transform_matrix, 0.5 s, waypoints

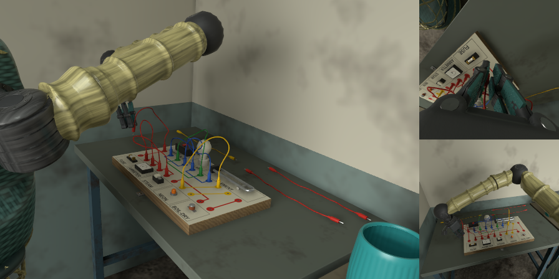R 699 51 153, 4 -26 -96, 99 15 0, 10. Base. Camera -362 -818 566, 85 42 -33, 46 -89 5
matrix: -0.140 0.989 0.040 0.699 0.953 0.146 -0.265 0.051 -0.268 0.001 -0.963 0.153; gripper: 0.010
base: 0.000 0.000 0.000

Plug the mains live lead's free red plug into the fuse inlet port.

matrix: -0.179 0.982 0.064 0.697 0.923 0.190 -0.335 0.021 -0.341 0.000 -0.940 0.086; gripper: 0.000
base: 0.000 0.000 0.001
